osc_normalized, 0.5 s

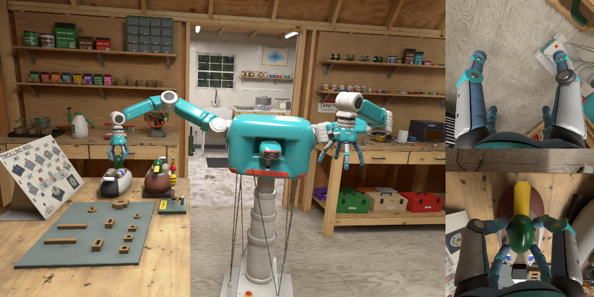R 175 -788 143, 2 -1 -100, 49 87 0, 57, tips 0 -35 122, 36 0 122, 0 35 122, -35 0 122. L 509 248 301, 1 0 -100, 0 -100 0, 126, tips 0 73 123, 73 0 123, 0 -73 123, -73 0 123. Base. Camera 1573 -39 569, -96 -13 -23, -14 99 4

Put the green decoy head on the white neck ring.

[-0.001, 0.010, 0.183, 0.000, 0.000, 0.000, 0.03, 0.000, 0.000, 0.000, 0.000, 0.000, 0.000, 0.000, 0.000, 0.000, -0.006, 0.000, -0.001, 0.000, 0.000, 0.000, 0.000, 0.000, 0.000, -1.00, 0.000, 0.000, 0.000, 0.000, 0.000, 0.000, 0.000, 0.000, 0.000, 0.000, 0.000, 0.000, 0.000, 0.000, 0.000]
